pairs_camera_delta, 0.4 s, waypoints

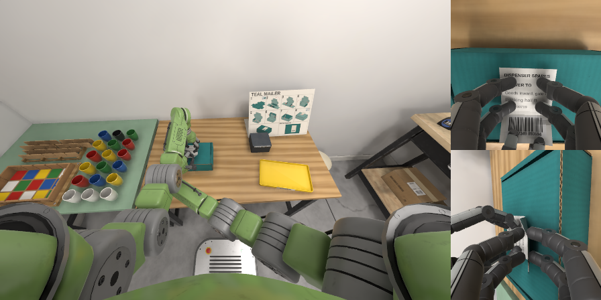R -201 41 841, 18 -30 94, 2 95 30, 2, tips 18 -9 145, 18 9 145, -18 10 146, -18 -9 145. L -204 -8 887, 0 57 82, 100 -2 2, 25, tips 19 21 146, 18 -20 146, -18 -21 147, -18 21 146. Base. Head 0 54. Camera 811, 0 -58 -81

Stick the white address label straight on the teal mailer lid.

R: position x=+0 y=+0 z=+0 rotation rx=+0.0 ry=+0.0 rz=+0.0 grip=+12 thumb thumb_x=+0 thumb_y=-6 thumb_z=+1 index index_x=+0 index_y=+6 index_z=+1 middle middle_x=+0 middle_y=+9 middle_z=+0 ring ring_x=+0 ring_y=-6 ring_z=+1 | L: position x=+0 y=+5 z=+4 rotation rx=-0.6 ry=+0.2 rz=+0.0 grip=+5 thumb thumb_x=+0 thumb_y=+2 thumb_z=+0 index index_x=+0 index_y=-2 index_z=+2 middle middle_x=+0 middle_y=-2 middle_z=+1 ring ring_x=+0 ring_y=+0 ring_z=+0 | base forward=+0 left=+0 turn_left=+0.0
